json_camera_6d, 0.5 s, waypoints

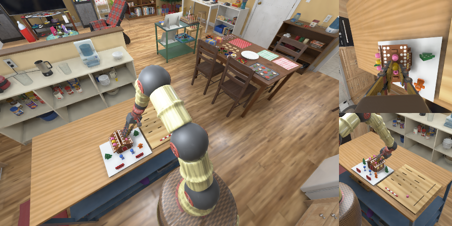R -315 147 961, -49 75 44, 69 2 72, 19. Base. Camera 1850, 0 -62 -78
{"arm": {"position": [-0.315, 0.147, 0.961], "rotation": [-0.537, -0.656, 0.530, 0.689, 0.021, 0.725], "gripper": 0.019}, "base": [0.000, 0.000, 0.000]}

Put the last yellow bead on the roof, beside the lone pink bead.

{"arm": {"position": [-0.321, 0.156, 0.965], "rotation": [-0.537, -0.657, 0.529, 0.689, 0.021, 0.725], "gripper": 0.000}, "base": [0.000, 0.000, 0.000]}
